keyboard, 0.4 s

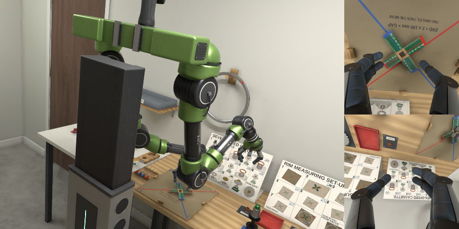R 484 592 1255, 12 93 36, -95 0 31, 45, tips 0 -32 145, 12 30 147, -12 30 147. L 190 847 1366, 1 100 0, -81 0 58, 78, tips 0 48 146, 12 -47 146, -12 -47 147. Base. Camera 914, 5 31 95, 99 -16 0

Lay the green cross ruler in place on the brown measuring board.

R> x1 L> x19 thumb 0 -15 -1 index 0 10 0 middle 0 10 0
